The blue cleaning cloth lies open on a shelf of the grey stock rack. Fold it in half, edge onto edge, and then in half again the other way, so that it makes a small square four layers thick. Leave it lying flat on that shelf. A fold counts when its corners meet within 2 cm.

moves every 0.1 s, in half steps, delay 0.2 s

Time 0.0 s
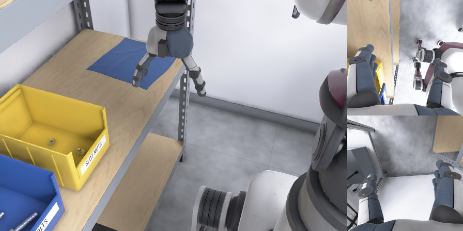C543 R592586433500600500406500535126t500425645i523574647m500574647r477574647e634479387 L499615404500600500594500465126t500576645i523426647m500426647r477426647e499482430

hold
E489495
E464483
E434469
E413459
E411458
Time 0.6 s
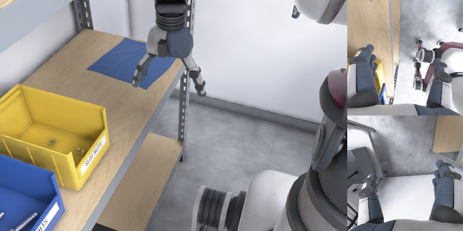C543 R592586433500600500406500535126t500425645i523574647m500574647r477574647e634479387 L499615404500600500594500465126t500576645i523426647m500426647r477426647e499482430

E431468
hold
hold
hold
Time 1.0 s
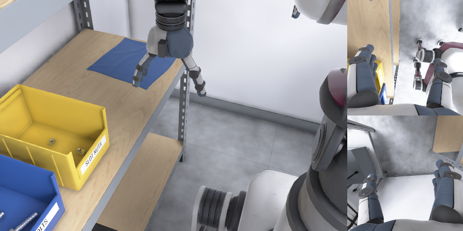C543 R592586433500600500406500535126t500425645i523574647m500574647r477574647e634479387 L499615404500600500594500465126t500576645i523426647m500426647r477426647e499482430

hold
hold
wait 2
R504498512500468500500 L524504503500514500500
R507496526500434500500 L548510510500530500500
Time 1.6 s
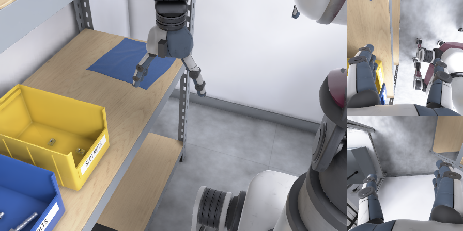C543 R592586433500600500406500535126t500425645i523574647m500574647r477574647e634479387 L499615404500600500594500465126t500576645i523426647m500426647r477426647e499482430

R511498531500422500500 L559512512500536500500
R508496531500422500500 L559512512500536500500
R507494530500420500500 L557510511500534500500
R509496530500420500500e513532506 L556512512500536500500
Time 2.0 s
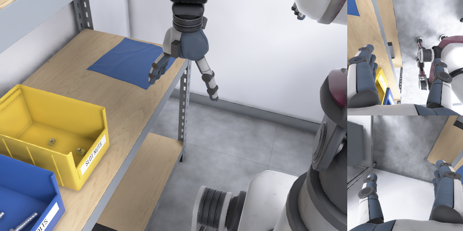C543 R593585439500600500401500483126t500425645i523574647m500574647r477574647e638485388 L510617406500600500582500443126t500576645i523426647m500426647r477426647e515484432

R509496530500422500500e510532506 L548514521500538500500
R507496530501422498500e504530505 L539518532501538498500
R507496530503422499500 L534518536499538497500
R508496529500422500500 L531518537500538500500
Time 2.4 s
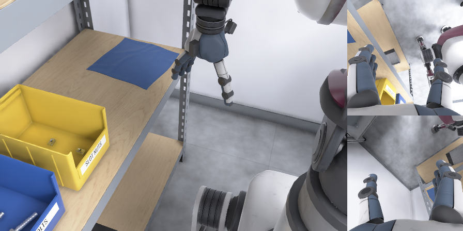C543 R595584446500600500428500430126t500425645i523574647m500574647r477574647e640492390 L521620411500600500563500423126t500576645i523426647m500426647r477426647e529485430

R509496530500420500500 L534520536500540500500
R508496529500426500500 L532518535500538500500
R504498517500454500500 L519510522500522500500
hold
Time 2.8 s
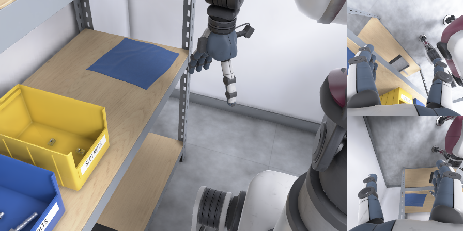C543 R597583452500600499478499402126t500425645i523574647m500574647r477574647e639497391 L528624418500600500538500408126t500576645i523426647m500426647r477426647e536488429

hold
hold
L499500502500500500500
L493504507502506501500
L475514524507518504500
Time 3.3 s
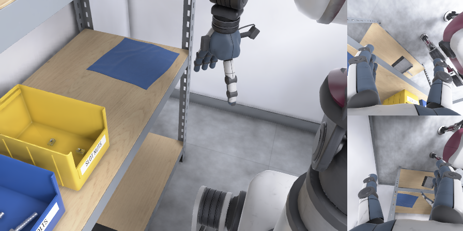C543 R597583453500600499485499401126t500425645i523574647m500574647r477574647e638497391 L529625419500600500536500407126t500576645i523426647m500426647r477426647e537488428

L453526548509538508500e512530503
L428532572513558513500e517544504
R499500502 L409536591514578519500e519558503
L399534602511596524500e522568500
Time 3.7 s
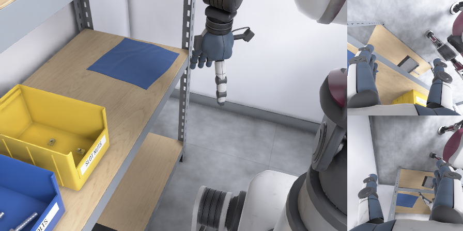C543 R597583453500600500485500401126t500425645i523574647m500574647r477574647e638497391 L521629427496600505515505401126t500576645i523426647m500426647r477426647e538494429

L394526606505612529500e525576495
L399518606499622535500e527582491
L413510599491628537500e530584486
L430504588481628538500e528582482
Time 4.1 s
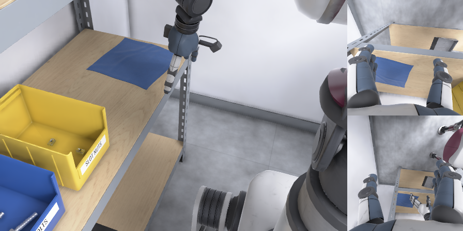C543 R597583453500600500485500401126t500425645i523574647m500574647r477574647e638497391 L499635449487598517443507418126t500576645i523426647m500426647r477426647e541509429

L447498575475620539500e526576478
L462496559474606538500e521566478
L475496546474590533500e517554480
L484496532478568526500e511540486
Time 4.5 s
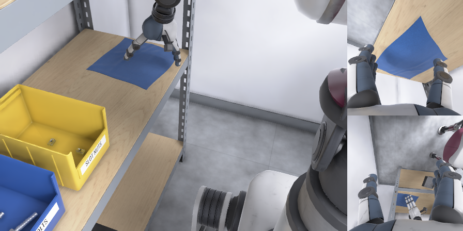C543 R597583453500600500485500401126t500425645i523574647m500574647r477574647e638497391 L484636467477596518403477497126t500576645i523426647m500426647r477426647e546525426

L493498519485542516500e506524490
L498498511493518507500
hold
L500502500502500501500
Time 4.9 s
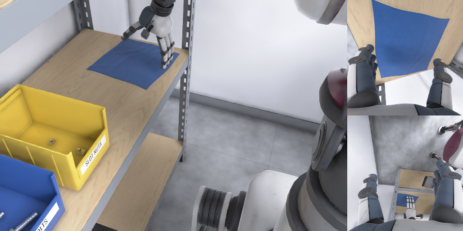C543 R597583453500600500485500401126t500425645i523574647m500574647r477574647e638497391 L481635473469594516416466542126t500576645i523426647m500426647r477426647e547531423

hold
Lt500499500i500502500m500502500r500502500
L500498500500500500500t500500498i500503500m500503500r500503500
Li500515505m500515505r500515505
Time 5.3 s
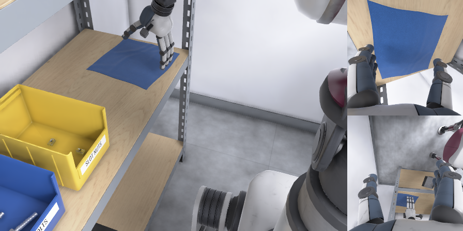C543 R597583453500600499485499401126t500425645i523574647m500574647r477574647e638497391 L481635473469594516417465543126t500576645i523426647m500426647r477426647e547531423

L500500500t500499499i500515504m500515504r500515504
Lt500497500i500515504m500515504r500515504
Lt500495501i500516503m500516503r500516503
Lt500494501i500516502m500516502r500516502
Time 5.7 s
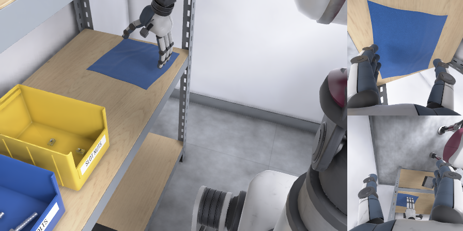C543 R597583453500600500485499401126t500425645i523574647m500574647r477574647e638497391 L481635473469594516417465543118t500574644i523439650m500439650r477439650e547531423

Lt500493501i500516501m500516501r500516501
Li500516500m500516500r500516500
Lt500497500i500516499m500516499r500516499
Li500515499m500515499r500515499
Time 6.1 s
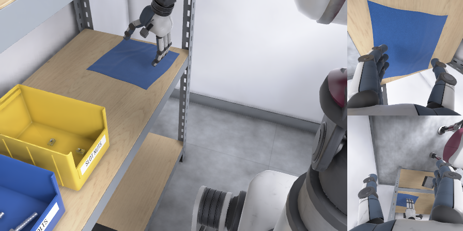C543 R597583453500600500485499401126t500425645i523574647m500574647r477574647e638497391 L481635473469594516417465543093t500568645i523458653m500458653r477458653e547531423

Li500515498m500515498r500515498
Lt500501500i500515497m500515497r500515497
Lt500502500i500515497m500515497r500515497
L498508503i500514496m500514496r500514496
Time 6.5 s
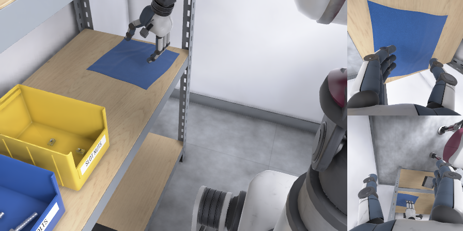C543 R597583453500600500485499401126t500425645i523574647m500574647r477574647e638497391 L481635473469594516417465543073t500566645i523476651m500476651r477476651e547531423

L496522510t500502500
L495530511500502500500
L496532510
L497528508
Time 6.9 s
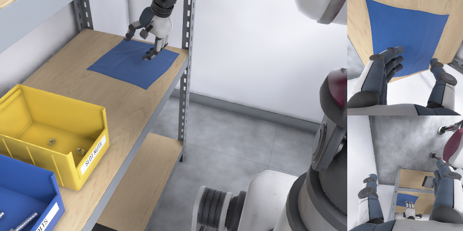C543 R597583453500600500485500401126t500425645i523574647m500574647r477574647e638497391 L481638474469594516417465543060t500569645i523491647m500491647r477491647e545534423

L498526503
L500522504
L500520500
L500520500
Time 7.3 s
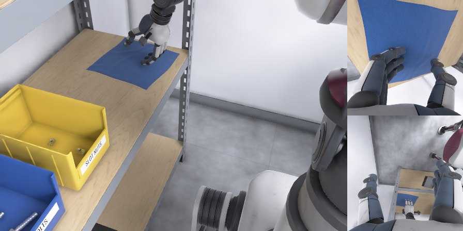C543 R597583453500600500485500401126t500425645i523574647m500574647r477574647e638497391 L480644475469594516417465544060t500569645i523492647m500492647r477492647e542539423

L500520500
L500514500
hold
hold
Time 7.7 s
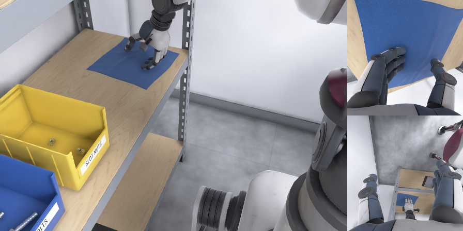C543 R597583453500600500485500401126t500425645i523574647m500574647r477574647e638497391 L480648475469594517417465544058t500569645i523493646m500493646r477493646e540542422

hold
L499506497
L509504487500498500500
L517500473500494500500
L523500465500492500500
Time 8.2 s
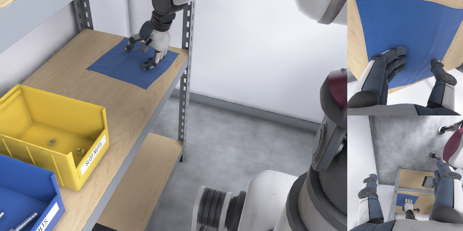C543 R597583453500600499485499401126t500425645i523574647m500574647r477574647e638497391 L480648475469594517417465543057t500569645i523494645m500494645r477494645e541542422

L526500462500490500500
L526502462498490499500
L526502462498490499500
L526502462500490500500
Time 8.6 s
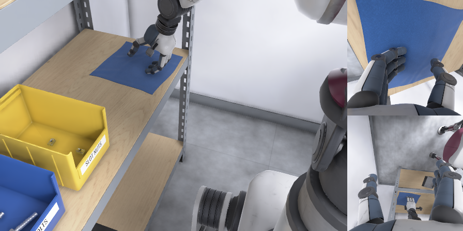C543 R597583453500600499485499401126t500425645i523574647m500574647r477574647e638497391 L485648468468594515415465538058t500569645i523494646m500494646r477493646e548539420

L524502463499492502500e524484492
L515500476e511482502
L506498490498498499500e500482507
L501486498e494472513
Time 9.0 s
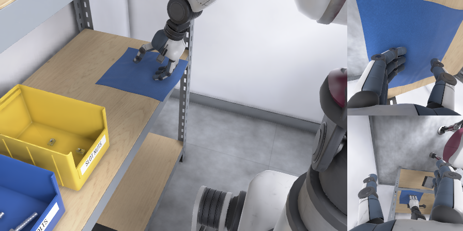C543 R597583453500600500485500401126t500425645i523574647m500574647r477574647e638497391 L490648460467593513413464533058t500569645i523494646m500494646r477494646e553536418

L500472500e494460517
L500466500e501460513
L500470500
L500480500
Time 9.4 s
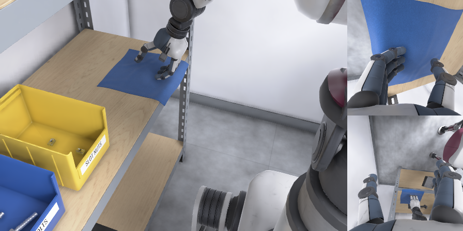C543 R597583453500600500485500401126t500425645i523574647m500574647r477574647e638497391 L491644460467594512412465533059t500569645i523492646m500492646r477492646e552529421

hold
hold
hold
hold
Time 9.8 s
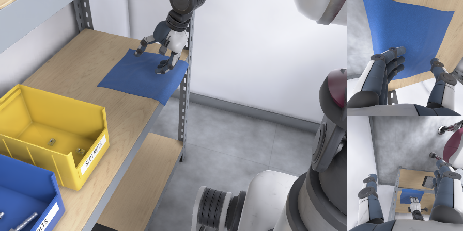C543 R597583453500600500485500401126t500425645i523574647m500574647r477574647e638497391 L491640460467594512412465533059t500569645i523492646m500492646r477492646e553527421

L502502501502500501500
L506508502505500503500e499496502
L514514500509502508500e496490502
L523516498511504512500e497486505
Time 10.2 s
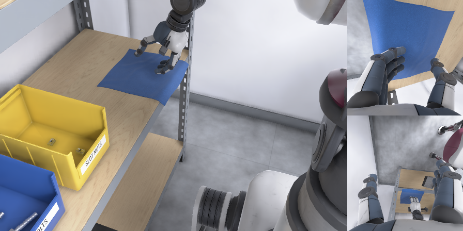C543 R597583453500600500485500401126t500425645i523574647m500574647r477574647e638497391 L491641460466593514413464532059t500569645i523492646m500492646r477492646e553527421

L532514494512502515500e497484505
L540510490511500519500e498480506
L545500486510500521500e498478506
L546492477507498523500e497478505
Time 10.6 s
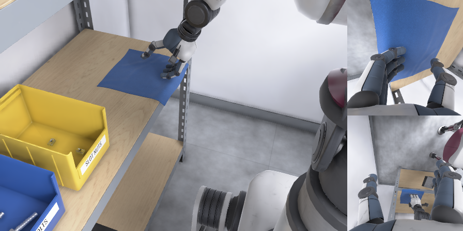C543 R597583453500600500485500401126t500425645i523574647m500574647r477574647e638497391 L498644459456587522418451530059t500569645i523492646m500492646r477492646e552523422

L547486475505498522500e497478505
L542482475501498520500e497482505
L534482477499498516500e498486503
L524484485498498511500e496488502
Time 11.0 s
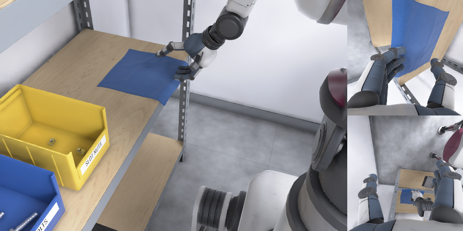C543 R597583453500600499485499401126t500425645i523574647m500574647r477574647e638497391 L507641454443578525427438527059t500569645i523492646m500492646r477492646e552519423

L511494490e496496502
hold
hold
hold
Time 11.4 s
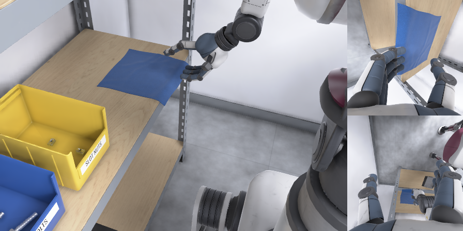C543 R597583453500600499485499401126t500425645i523574647m500574647r477574647e638497391 L510639451439575523430434527059t500569645i523492646m500492646r477492646e552517424

L500498500
L500516500501500503500
L500550500503500507500
L498572499502500508500
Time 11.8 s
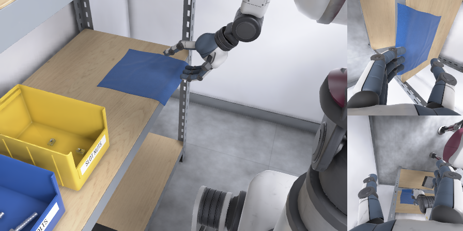C543 R597583453500600500485500401126t500425645i523574647m500574647r477574647e638497391 L511640452438575524430434527059t500569645i523492646m500492646r477492646e552518424

L500578500503500507500
L494566501503500507500
L482548505504502505500
L474526512
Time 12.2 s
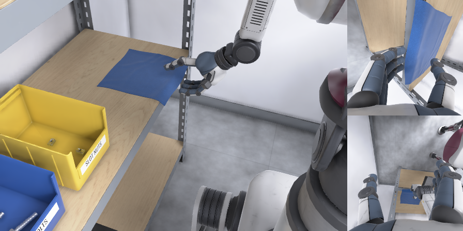C543 R597583453500600500485500401126t500425645i523574647m500574647r477574647e638497391 L510656452434571524434429525059t500569645i523492646m500492646r477492646e549537420

L469508511
L476492508500500500500
L488480504
L499472502
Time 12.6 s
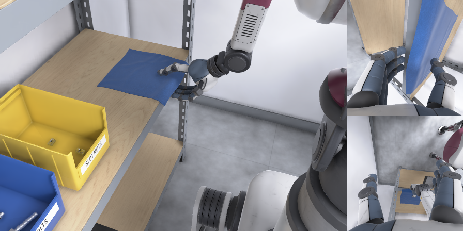C543 R597583453500600500485500401126t500425645i523574647m500574647r477574647e638497391 L504658454433570526435428525059t500569645i523492646m500492646r477492646e546540420

L506468499e508466510
L507470497
L504472498
L501480498
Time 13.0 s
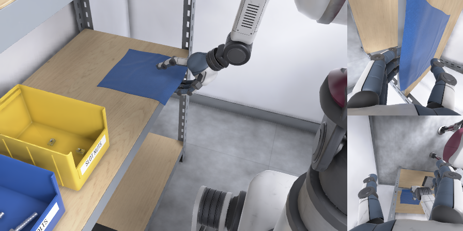C543 R597583453500600499485499401126t500425645i523574647m500574647r477574647e638497391 L504652454433570526435428525060t500569645i523492647m500492647r477492646e548533422

L500490500
hold
hold
Lt500489500
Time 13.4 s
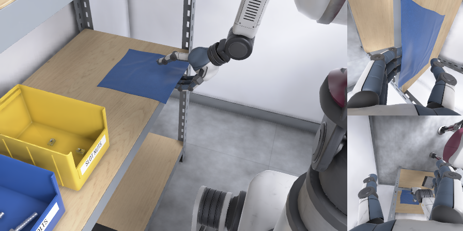C543 R597583453500600499485499401126t500425645i523574647m500574647r477574647e638497391 L505649454433570526435428525060t500569645i523492647m500492647r477492646e549531423

Lt500477504
Lt500473504
Lt500472501
Lt500472498
Lt500473496
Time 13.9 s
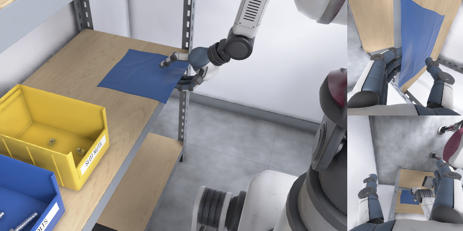C543 R597583453500600499485499401126t500425645i523574647m500574647r477574647e638497391 L505649454433570526435428525039t500549648i523492647m500492647r477492646e549531423

Lt500477496
Lt500481497
Lt500483497
Lt500485497
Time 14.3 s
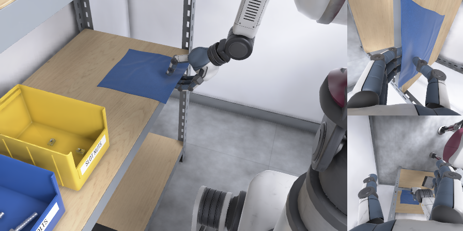C543 R597583453500600500485500401126t500425645i523574647m500574647r477574647e638497391 L505649454433570526435428525011t500520645i523492647m500492647r477492646e549531423

hold
hold
hold
L493486503499500494500
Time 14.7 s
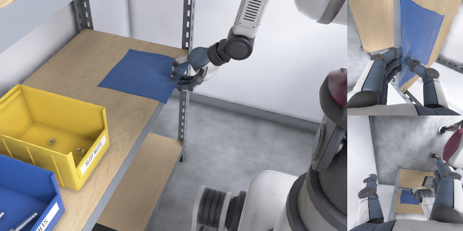C543 R597583453500600499485499401126t500425645i523574647m500574647r477574647e638497391 L505649454433570526435428525000t500507643i523492647m500490647r477492646e549531423

L488474504495500490500
L484468506494500487500
L481470507494500487500
L473466513494500484500
